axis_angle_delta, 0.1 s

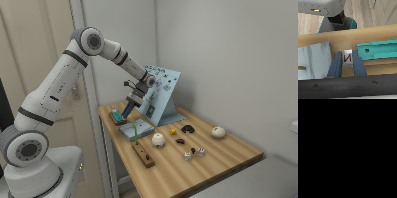R 369 322 57, -62 -24 -75, -31 95 -5, 19. Camera 408 -517 430, 11 94 -33, 99 -13 -5

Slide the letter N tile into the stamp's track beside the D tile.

position: -1.0 -0.6 -0.5; rotation: 0.95 0.32 0.00 1.4; gripper: 0.0
